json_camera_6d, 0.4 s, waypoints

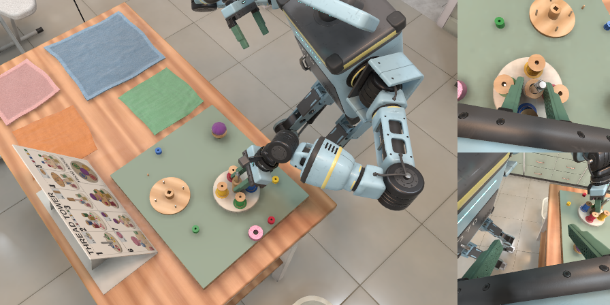R 81 -357 1289, 50 83 26, -55 54 -64, 110. L 24 88 1240, -58 50 64, -18 -85 50, 34. Base. Camera 1202, 0 -51 -86
{"right": {"position": [0.081, -0.357, 1.289], "rotation": [0.671, -0.178, -0.720, -0.547, 0.536, -0.643], "gripper": 0.110}, "left": {"position": [0.024, 0.088, 1.240], "rotation": [-0.793, -0.170, -0.586, -0.184, -0.849, 0.495], "gripper": 0.034}, "base": [0.000, 0.000, 0.000]}

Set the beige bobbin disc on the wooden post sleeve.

{"right": {"position": [0.081, -0.357, 1.289], "rotation": [0.671, -0.178, -0.720, -0.547, 0.536, -0.643], "gripper": 0.110}, "left": {"position": [0.019, 0.072, 1.210], "rotation": [-0.771, -0.116, -0.627, -0.276, -0.826, 0.492], "gripper": 0.034}, "base": [0.000, 0.000, 0.000]}
